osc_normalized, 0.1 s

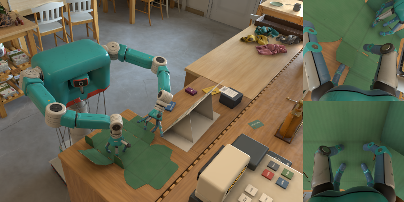R 538 -70 815, -1 -1 -100, -58 -82 1, 62, tips 0 -37 123, 38 0 123, 0 38 123, -37 0 123. L 564 143 859, 14 -67 -73, -4 -74 67, 65, tips 0 38 118, 96 0 109, 0 -40 118, -95 0 110. Base. Camera 1348 -644 1973, -55 55 -63, 68 73 5

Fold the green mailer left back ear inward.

[0.000, 0.000, 0.000, 0.000, 0.000, 0.000, -0.02, 0.000, 0.000, 0.000, 0.000, 0.000, 0.000, 0.000, 0.000, 0.000, 0.000, 0.000, 0.000, 0.009, -0.038, 0.041, 0.018, 0.010, 0.001, 0.26, 0.000, 0.000, 0.000, 0.000, 0.000, 0.000, 0.000, 0.000, 0.000, 0.000, 0.000, 0.000, 0.000, 0.000, 0.000]
